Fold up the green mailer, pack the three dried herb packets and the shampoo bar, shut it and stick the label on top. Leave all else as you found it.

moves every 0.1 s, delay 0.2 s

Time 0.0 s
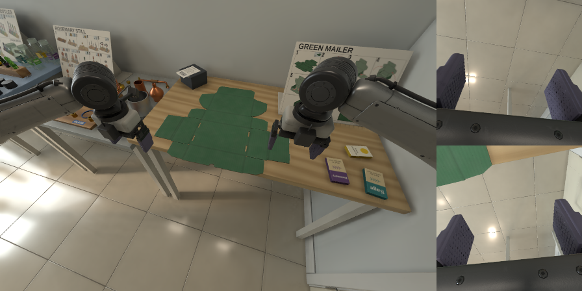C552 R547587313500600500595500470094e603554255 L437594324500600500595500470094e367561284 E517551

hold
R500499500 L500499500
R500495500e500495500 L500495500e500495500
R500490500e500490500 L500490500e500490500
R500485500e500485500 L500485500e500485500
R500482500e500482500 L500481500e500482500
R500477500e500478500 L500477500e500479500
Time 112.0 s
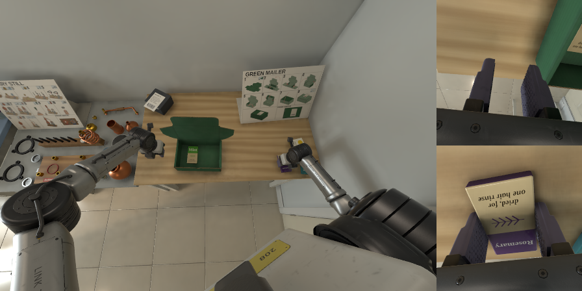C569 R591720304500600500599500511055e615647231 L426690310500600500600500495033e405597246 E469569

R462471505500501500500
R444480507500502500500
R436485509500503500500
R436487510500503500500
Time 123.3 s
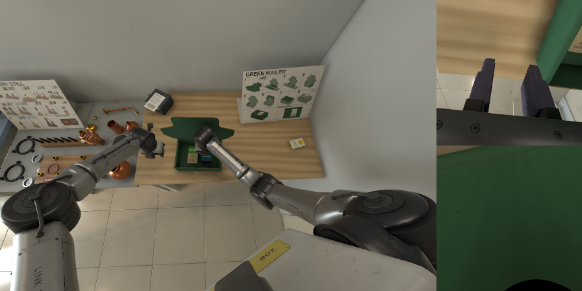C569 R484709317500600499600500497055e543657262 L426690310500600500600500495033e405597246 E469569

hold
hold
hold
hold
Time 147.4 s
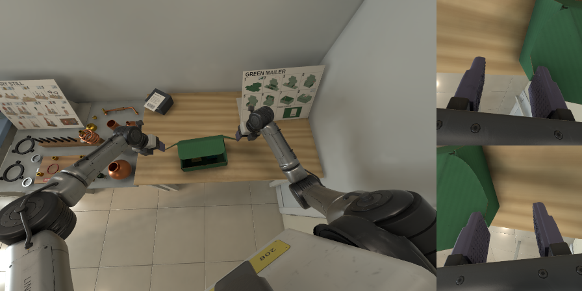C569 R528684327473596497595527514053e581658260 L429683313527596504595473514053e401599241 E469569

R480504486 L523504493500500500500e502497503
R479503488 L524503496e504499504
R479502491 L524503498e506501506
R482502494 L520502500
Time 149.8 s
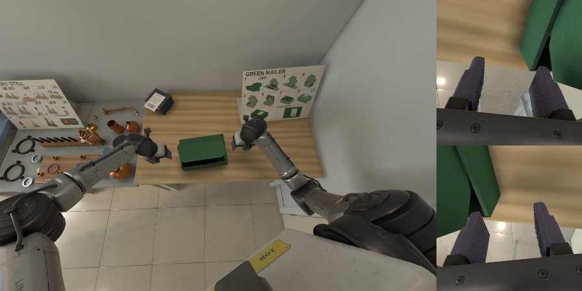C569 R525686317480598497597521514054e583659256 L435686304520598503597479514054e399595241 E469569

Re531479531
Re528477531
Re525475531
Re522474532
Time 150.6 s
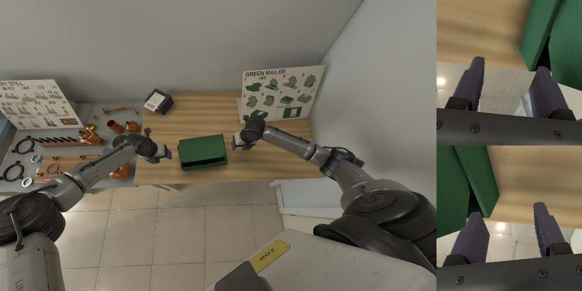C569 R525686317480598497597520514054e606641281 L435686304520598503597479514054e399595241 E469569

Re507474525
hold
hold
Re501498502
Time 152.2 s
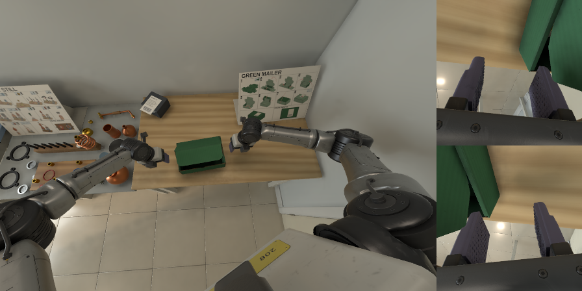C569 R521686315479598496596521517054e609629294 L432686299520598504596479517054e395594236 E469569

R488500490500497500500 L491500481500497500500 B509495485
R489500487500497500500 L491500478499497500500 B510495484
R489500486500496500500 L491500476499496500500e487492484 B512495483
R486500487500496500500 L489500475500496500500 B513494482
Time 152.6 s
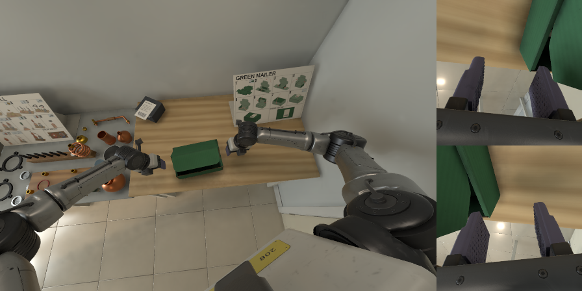C569 R517686310480598496596521521054e605632294 L428686290520598504596479521054e388593229 E469569

R487500486500496500500 L490500473500496500500 B513494480
R488500484500496500500 L492501471500496500500 B513494479
R487500482500496500500 L491500470500496500500 B514494478
R487500483500496500500 L492500470500496500500 B515494478
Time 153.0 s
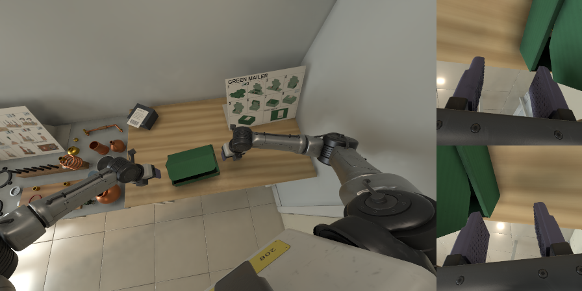C569 R512686304480598494594521526054e601635293 L425686280520598505594480526054e384590221 E469569

R488500483500495500500 L492500469500495500500 B516494478
R489500482500495500500 L493500467500495499500e489494475 B516494477
R488500481500495500500 L494500467500495499500 B516495476
R488500480500495500500 L494500467500496500500 B516495476
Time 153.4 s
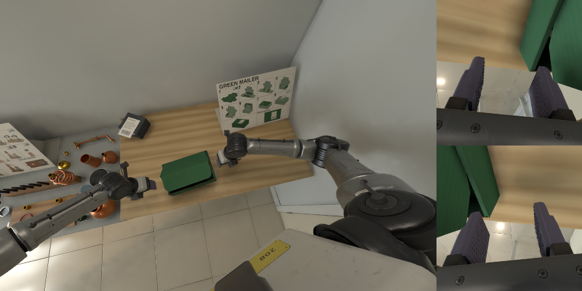C569 R506686296480598493592521533054e596639292 L421686265520598507592479533054e377588210 E469569

R489500480500495500500 L495501466499496500500 B517495477
R492500480500496500500 L497500467499495500500 B517495476
R490500481500496500500 L497500467500495500500 B517495476
R492500480500495500500 L498500467500495500500 B517496476
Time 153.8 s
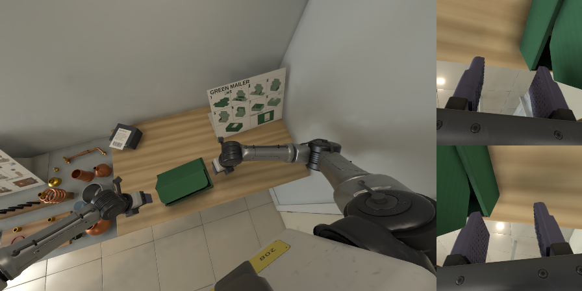C569 R501686288481598492590521539054e592642290 L418686251519598508590479539054e373587197 E469569

R492500480500495500500 L499501467500495500500 B517497477
R492500481500495500500 L499500469500496500500e497498472 B516496477
R494500482500496500500 L500500469500496500500e498497474 B516496478
R496500482500496500500 L502500471500496500500 B516498478
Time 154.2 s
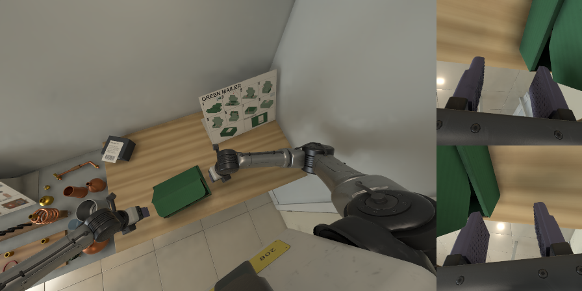C569 R497686279481598491586521546054e588645288 L418686237518598510587479545054e372587184 E469569

R494500483500496500500 L501500471500496500500 B515498479
R494500483500496500500 L501500473500496500500 B514498480
R498500485500496499500 L504501475500496500500 B513498481
R497500485500496500500 L502500476500496500500 B513498483
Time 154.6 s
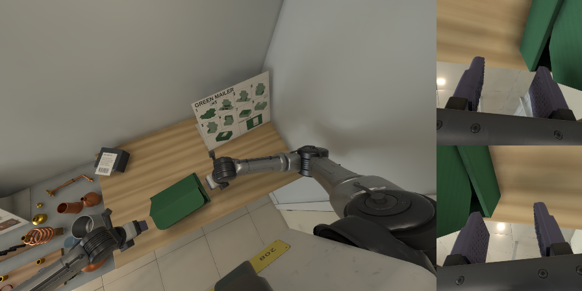C569 R495686272482598490584521551054e585647286 L418686225518598511584479550054e371586173 E469569

R497500487500497500500e495501499 L503500478500497500500 B512499484
R498500488500497500500 L503500480500497500500 B511500485
R498500489500497500500 L503500481500497500500 B510499486
R499501489499498500500 L504500483 B509499487
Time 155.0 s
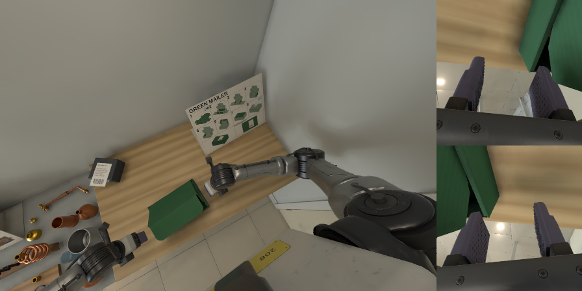C569 R494686267483598489581520554054e583648285 L419686217517598512582479554054e372586164 E469569

R500500491499498500500 L504500486500498500500 B508500488
R498500492500498500500 L502500487499498500500 B507500490
R499500493500498500500 L502500490499498500500 B506500492
R500500496 L503500493 B504500494
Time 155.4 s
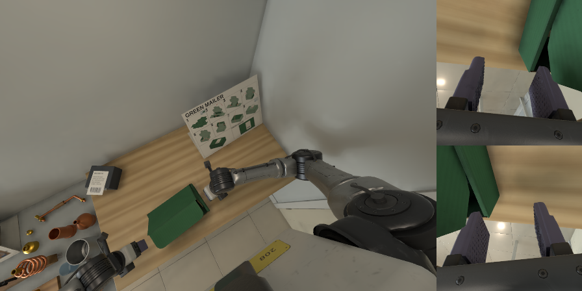C569 R494686262483598488579521557054e581649284 L420686209517598512579480557054e373586158 E469569

R500500497500499500500 L501500494500499500500 B503500496
R500500497 L501500495 B502500497
hold
hold
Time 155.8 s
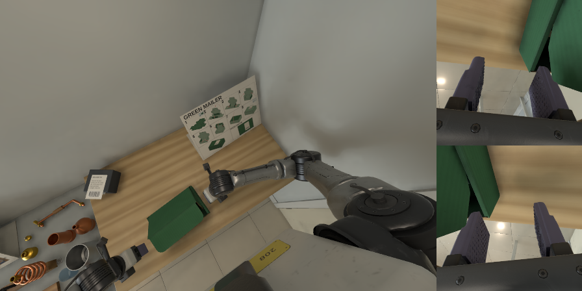C569 R494686261483598488578521559054e581649284 L421686207516598512578480559054e374586156 E469569

hold
R497487497501491500514 L489500504503507506476e502502495
R493474494503481500500 L476501508506514513500
R489463492504473500500 L466502510509518518500
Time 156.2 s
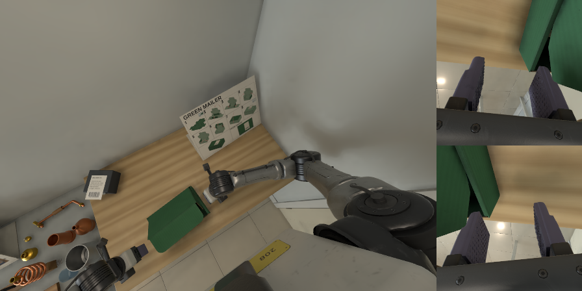C569 R494686261484598487578521559054e581649283 L421686207516598512579480558054e374586156 E469569

R488460490505469499500 L462501513511521520500
R486463488505467499500 L460501514511523521500
R481469486505467499500e451482524 L460501514511523522500
R476479482504467499500e443471529 L461501513511522522500
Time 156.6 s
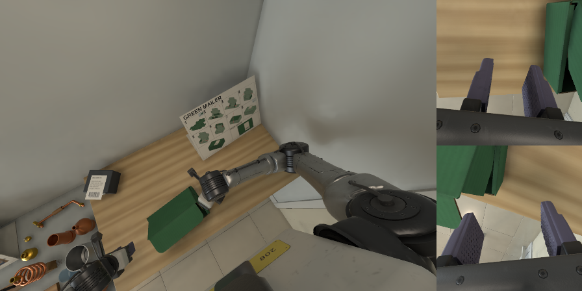C569 R488669256490599489542515589068e565645293 L404687213493596527596500527030e375585152 E469569

R472488479504467499500e440469523 L462500514511522522500
R468497476504468499500e442478507 L462501515511522522500
R466503473505468499500 L464502515511523522500
R464505472505467499500 L466503516511523521500
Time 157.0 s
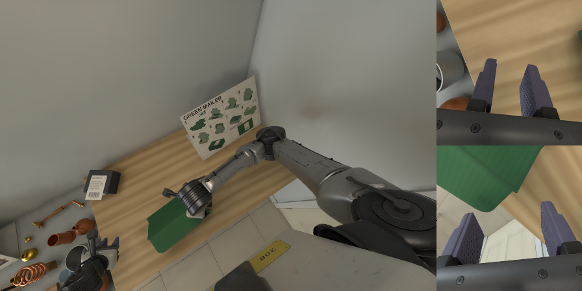C569 R477663248496600492496508600068e541634301 L388687219475585547596529497030e375585150 E469569

R464504473504468499500 L467504518511523521500
R467504476504470500500 L468505521511522522500
R472506479503474500500 L470507522511522522500e500516513
R483515487502485500500 L472509523511523522500e500519518
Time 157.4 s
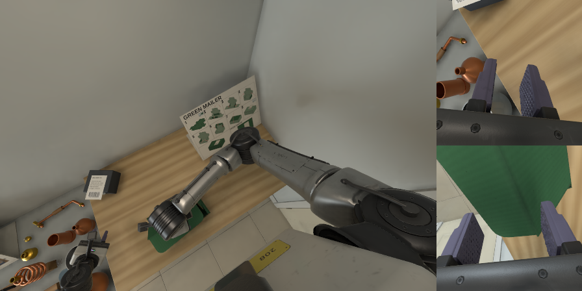C569 R462665237500600498451502587068e519628295 L374689227471567569576559474030e376590152 E469569

R494524495 L473510523511523522500e501522521
R501527500 L476511524511523521500e501524527
R502525500 L476512524511523521500e503525532
R501522499 L474511525511523522500e505528539
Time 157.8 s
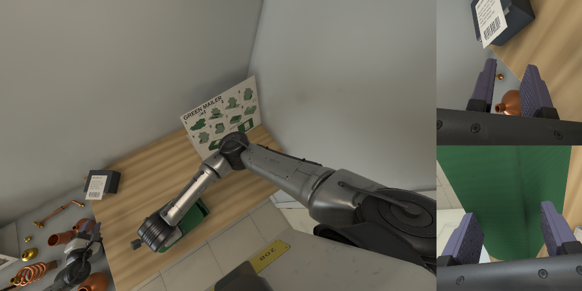C569 R458673233500600500440500580068e515629291 L362693236479546586543584466030e376598161 E469569

R501520499 L476511523510522521500
R502518498501499501500 L482509519508518517500
R502516498 L487507513506513512500
R501510499 L493504506504506507500
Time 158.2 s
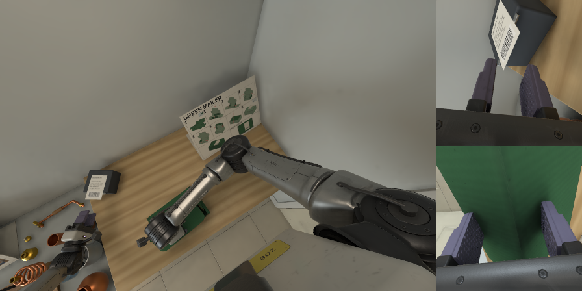C569 R458681233500600500440500580068e517631289 L353697245496530595510595470030e378608173 E469569

hold
hold
L500500500499500500500
hold
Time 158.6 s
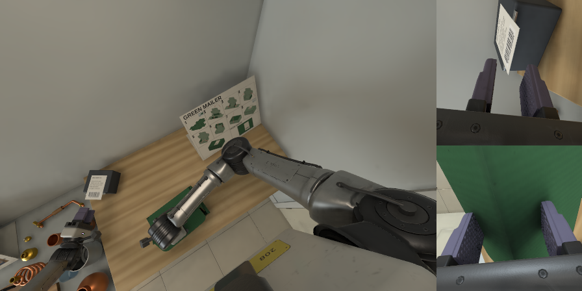C569 R458684232499600501440499580068e518633288 L351699248501525597499597475030e382615180 E469569

L500500500500500500500
R500501500501500500490 L500500501
R500502501503500502490 L499502507
R499503502505500504490 L499503514
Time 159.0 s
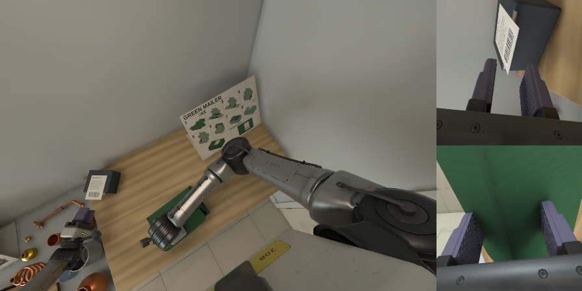C569 R458684232499600501440499580068e518633288 L351699248502526597499597474030e381615180 E469569

R499505502509501507500 L501504518
R499506502512500510500 L501504519
R499507501512500509489 L500503517
R500507500510500508500 L500503515
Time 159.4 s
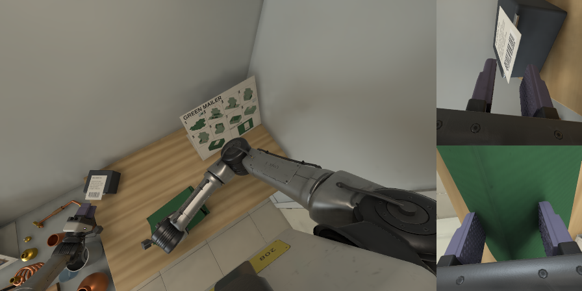C569 R458686233490599513441483579059e517633287 L351700254502526597499597474030e384618186 E469569

R501508499509500506500 L499502512
R502509498508500506500 L500501510
R502510497508500506500 L500500507
R503512496508500506500 L500500505
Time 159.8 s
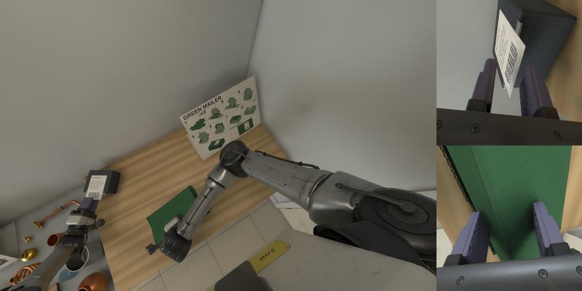C569 R458689233480594527443466575053e516634285 L351701260502526597499597474030e386620190 E469569

R502512496508500507500 L500500503
R502512497508500506500 L500500502
R501508498505500504500
hold
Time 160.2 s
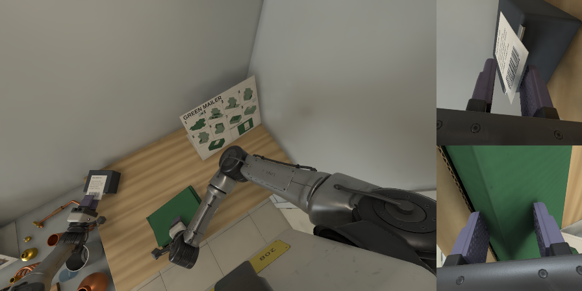C569 R459693231472589537447454571053e516636282 L351701261502526597499597474030e386620191 E469569

hold
R500500500
R500500500499500499540 L500500500500500500470
R502501497496500496500e500498502
R505502494492500493500
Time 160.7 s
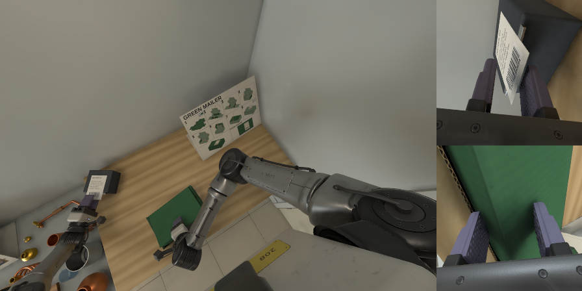C569 R459695231470587539448451570054e516637280 L351701261502526597499597474030e386620191 E469569

R507504492489500492500
R508505491488500491500
R507505491488500491500
R507506492489500491500
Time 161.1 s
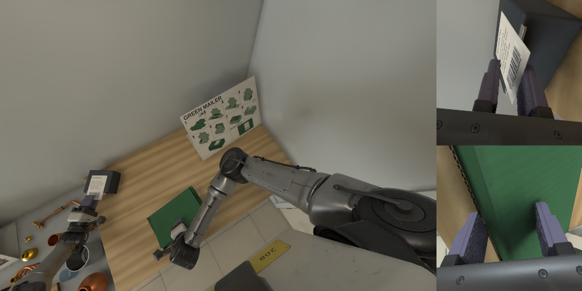C569 R461695229477592531445462574062e517637281 L351701261502526597499597474018e386621191 E469569

R505510494492500493500
R503513496495500496500
R502514498497500498500
R501514499
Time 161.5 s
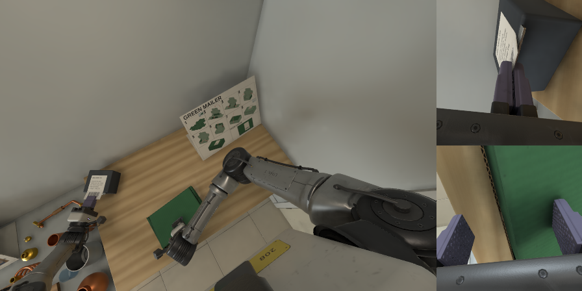C569 R463698226488598516441480578094e519639281 L351701261502526597499597474000e386621191 E469569

R501511500
R500504501 L500499500
R498488504498501498500e497494508 L500494500
R497472509495501496500e496488516 L500487498
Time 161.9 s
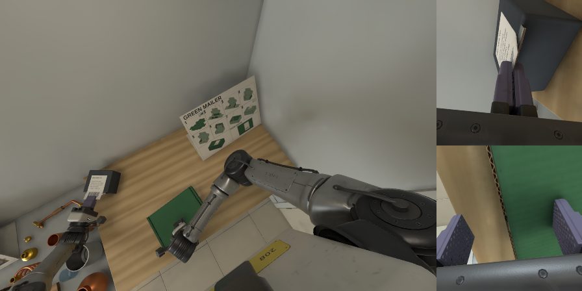C569 R464703225489598514440482578094e520641280 L351701261502526597499597474000e386620191 E469569

R502464522494500496500 L499476495
R511468535494500495500 L500468491
R518475546495500495500 L500465487
R521481548495500496500 L500467485
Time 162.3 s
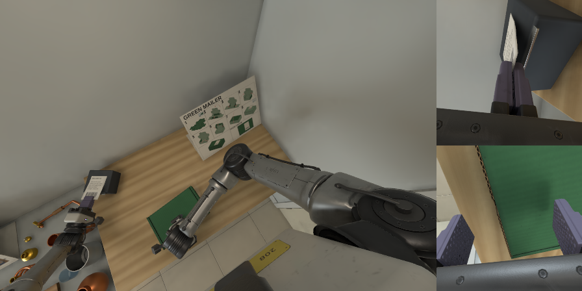C569 R464693229493599508440489580094e520636286 L351696261501526597499597474000e382614187 E469569

R519487540496500497500 L500479489
R514491529497500498500 L501492496
R507495516
hold
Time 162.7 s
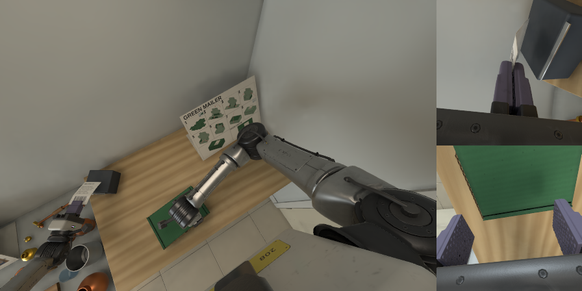C569 R472684249499600501440499580094e534629304 L351683255501526597499597474000e375601176 E469569

R500500500
hold
R500501500500500499460 L503500499
R498501501500500500460 L517499494500497500500
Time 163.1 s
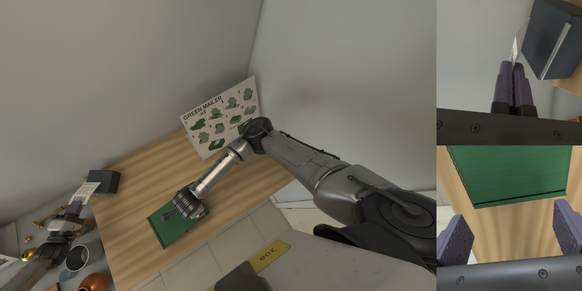C569 R474683252500600500440500580094e535628305 L351683255502526597499597474000e375601176 E469569

R497502503500500500460 L534499488500493500500
R497503504500500500460 L550500483500490500500
R495502504500500500460 L557499481500489500500e503498472
R494502504501500500460 L560497480500488500500
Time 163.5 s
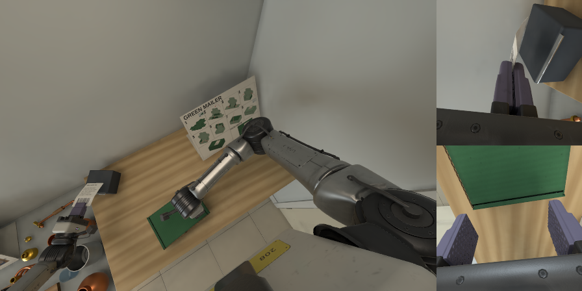C569 R473684252500600500440500580074e535628305 L360683252495526597501597474000e376600166 E469569

R494502505501500500460 L560497481500488500500
R495502505500500501461 L561499480500488500500
R494502504500500501500 L561499480500488500500
R494502504 L560498480501488500500e509522502
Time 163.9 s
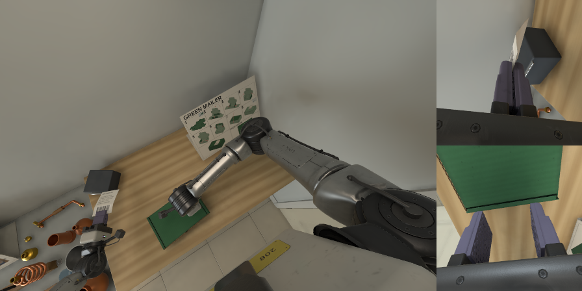C569 R470685254500600501440499580038e534627305 L386681243478526594506597475000e378602158 E469569

R494502504 L560498480501488501500
R495502505501501500500 L560498480500488501500
R495502505 L561499480500488500500
R494502504 L560499480501488500500e525543510
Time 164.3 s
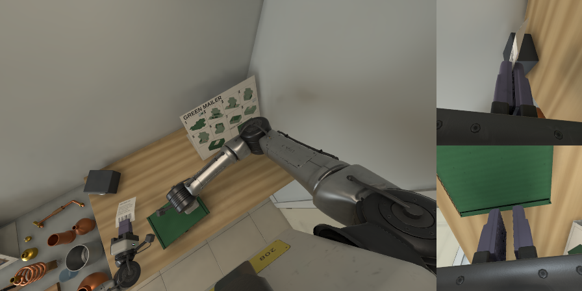C569 R468686256499600501440499580013e533627304 L411681234461526589510597476000e383613159 E469569

R494502504 L561499482501488500500e532547512
R494502504500500501500 L561503492500490500500e539550515
R494502505 L560509504500493500500e548551508
R496502505 L552513518501496500500e551545502
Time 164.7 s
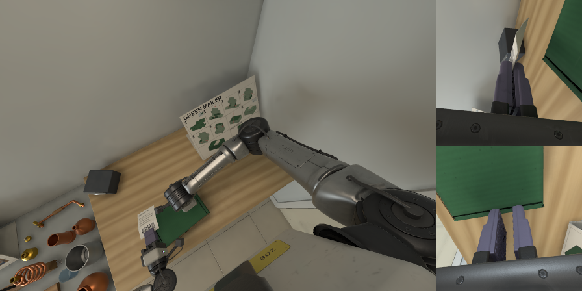C569 R466687258499600502441498580013e532627304 L434680226448526582513597478000e392628162 E469569

R494502501 L541516524e544534506
R482509489 L524520517e528520509
R469516478 L509522505e514510506
R465519472 L501521495
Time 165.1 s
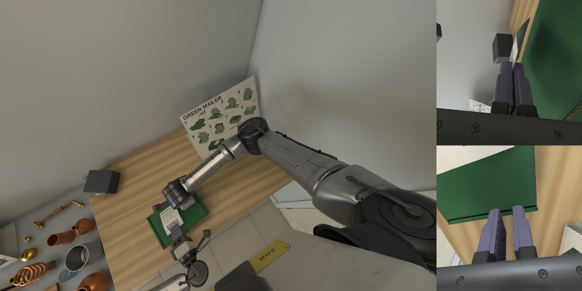C569 R463688259499600502441498581013e528628302 L457686233443525578515597480000e414648166 E469569

R469518476 L502519494
R480518485 L503515497
R488517492 L502511498
R496515497e495502492 L500506499
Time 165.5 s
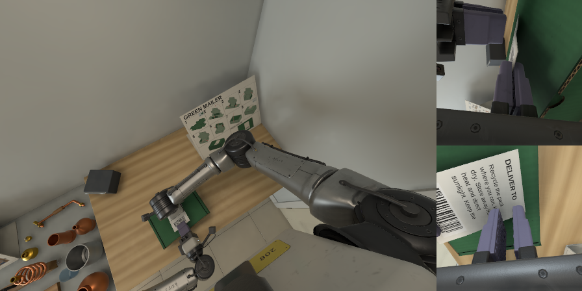C569 R449696249499600501441498581013e517631290 L459695232443525578515597480000e417650166 E469569

R499512499
R500507501
hold
hold
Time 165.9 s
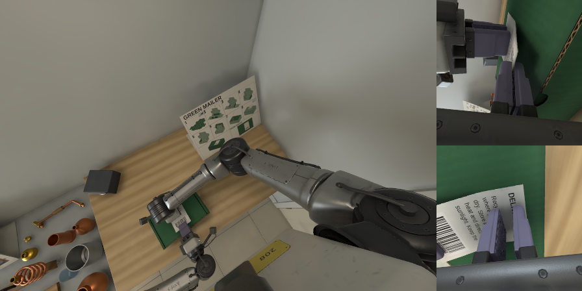C569 R448701248499600502441498580013e515632287 L459697231443525578515597480000e418650166 E469569

hold
hold
L501499500
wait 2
L501500500
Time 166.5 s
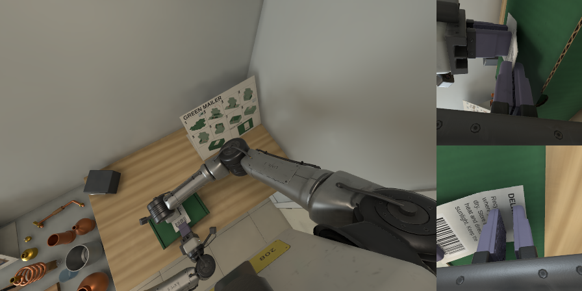C569 R448701248499600502441498580013e515632287 L459697231443525578515597479000e418650166 E469569

hold
L501500500500500500514
L502499500
L502498499
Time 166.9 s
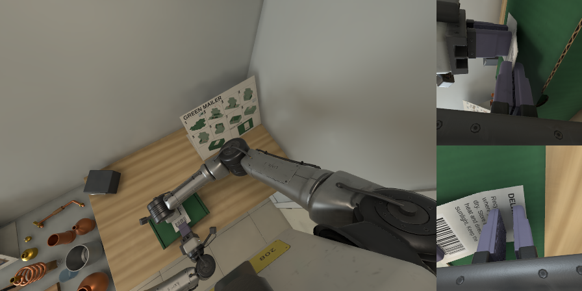C569 R448701248499600502441498580013e516632287 L459697231443525578515597479000e418650166 E469569

L503497498
L503497495
L507497490
R500503500 L511496483e507502486
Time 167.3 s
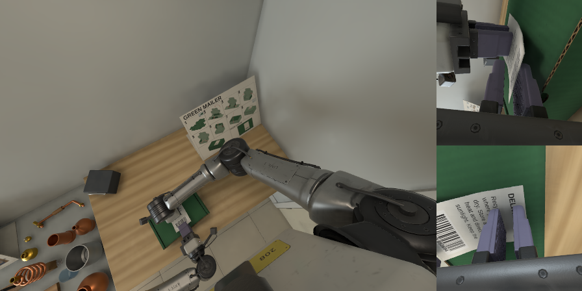C569 R448701248499600502441498580013e515632287 L460696231443526578515597479014e418650166 E469569

R500498500 L515494473e510501476
R502493497 L514490465e511498466
R508491490 L508485458e506491458
R513494483 L499482455e500483453
